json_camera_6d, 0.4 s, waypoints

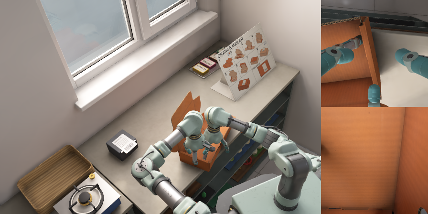R 255 220 1554, 3 77 64, 46 56 -69, 142, tips 0 -82 147, 71 40 147, -76 45 143. L 168 224 1434, 14 69 71, -17 72 -67, 61, tips 0 39 147, 34 -19 146, -33 -19 147. Base. Camera 1291, -13 -70 -70
{"right": {"position": [0.255, 0.220, 1.554], "rotation": [0.885, -0.316, 0.341, 0.464, 0.556, -0.689], "gripper": 0.142, "thumb": [0.000, -0.082, 0.147], "index": [0.071, 0.040, 0.147], "middle": [-0.076, 0.045, 0.143]}, "left": {"position": [0.168, 0.224, 1.434], "rotation": [0.976, 0.023, -0.219, -0.168, 0.720, -0.674], "gripper": 0.061, "thumb": [0.000, 0.039, 0.147], "index": [0.034, -0.019, 0.146], "middle": [-0.033, -0.019, 0.147]}, "base": [0.000, 0.000, 0.000]}

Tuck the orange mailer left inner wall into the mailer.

{"right": {"position": [0.257, 0.227, 1.560], "rotation": [0.886, -0.318, 0.338, 0.461, 0.521, -0.718], "gripper": 0.142, "thumb": [0.000, -0.081, 0.148], "index": [0.071, 0.041, 0.146], "middle": [-0.071, 0.042, 0.146]}, "left": {"position": [0.166, 0.222, 1.438], "rotation": [0.974, -0.228, 0.012, 0.172, 0.695, -0.698], "gripper": 0.057, "thumb": [0.000, 0.036, 0.146], "index": [0.031, -0.018, 0.146], "middle": [-0.032, -0.018, 0.147]}, "base": [0.000, 0.000, 0.000]}
